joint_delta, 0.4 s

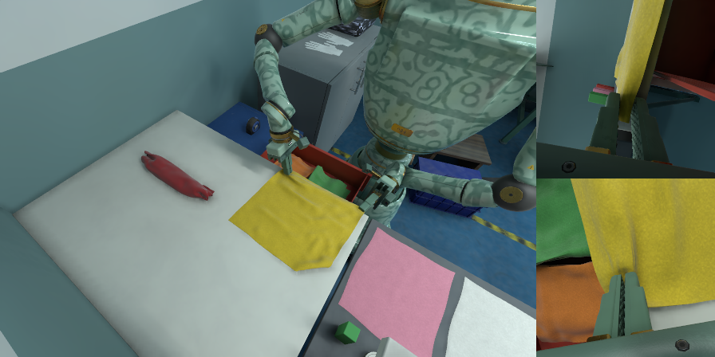R joints 41 56 -60 110 90 -80 -24, 405 -229 801, 5 30 -95, 100 2 6, 2. L joints 38 15 -116 85 -27 -114 67, 371 25 775, 98 -19 1, 1 0 -100, 13. Torso joints 329. Base. Camera 854 4 1405, -50 -34 -79, -61 79 4

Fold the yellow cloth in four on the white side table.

R500500500500500500500501 L503506502519503499489494 B500500500
